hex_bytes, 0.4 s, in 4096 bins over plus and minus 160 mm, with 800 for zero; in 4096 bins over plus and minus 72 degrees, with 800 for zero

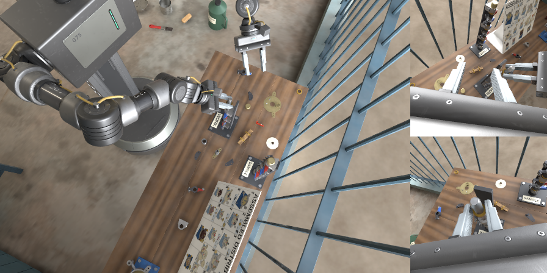R 86 981 391, 76 65 5, 6 1 -100, 23. L 174 884 475, 19 64 -74, -97 0 -25, 48. Base. Camera 2016, 0 97 25, 100 0 0

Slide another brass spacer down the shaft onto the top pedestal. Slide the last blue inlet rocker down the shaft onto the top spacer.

65680795C800800800D83800800800800800800902800800800
